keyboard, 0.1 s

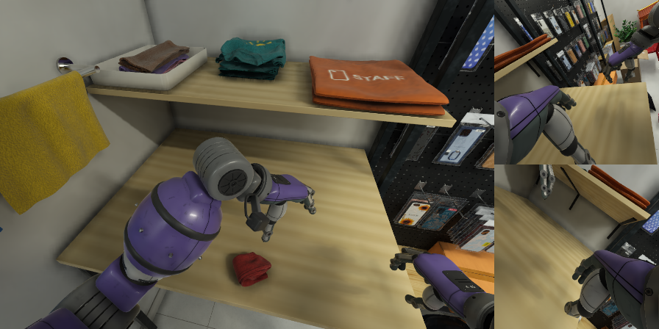R 329 475 186, 0 97 26, 0 -26 97, 44, tips 15 17 124, 24 76 125, 7 76 125, -10 40 66. L 87 377 265, 13 99 -1, -85 11 -52, 96, tips 15 12 123, 21 -106 124, 4 -107 125, -12 -107 122. Base. Head 0 40. Camera 1358, 0 64 77, 100 0 0

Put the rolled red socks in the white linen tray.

L> a11 f7 s4 i2 e1 x1
